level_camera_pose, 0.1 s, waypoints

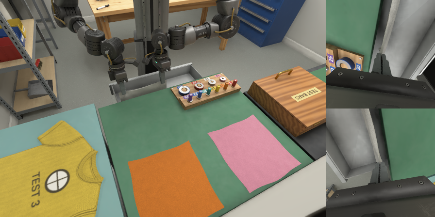R -176 581 594, 8 98 -19, 41 -21 -89, 2. L 10 582 679, 9 98 -19, -41 21 89, 2. Base. Camera 1406, 2 76 65, 100 -2 0
R456645398508598481541479411002 L503645420509598481459521589002 B500500500

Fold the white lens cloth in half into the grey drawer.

R453652405509598481541479411003 L499651426509598481459521589003
